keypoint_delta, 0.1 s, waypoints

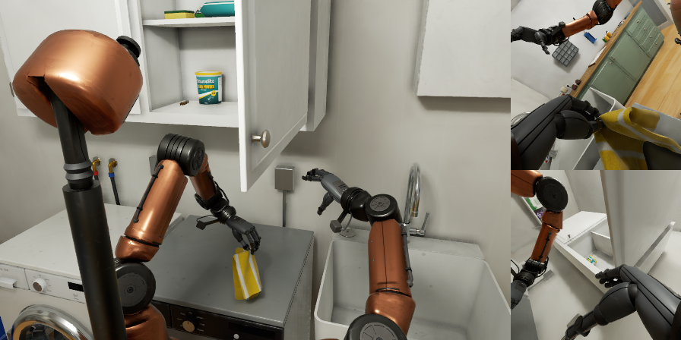R 146 382 884, -43 58 69, -32 -81 48, 81, tips 13 -11 103, 18 89 104, 3 89 106, -11 90 102. L -34 619 993, 25 96 -14, -82 28 49, 0, tips 14 -45 102, 18 -57 105, 3 -53 105, -10 -51 102. Camera 1629, -1 33 94, 100 2 0

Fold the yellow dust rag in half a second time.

R499500500t500500500i500501500m500500500r500500500 L500500500500500501500500501t500493497i500505499m500502499r500500500
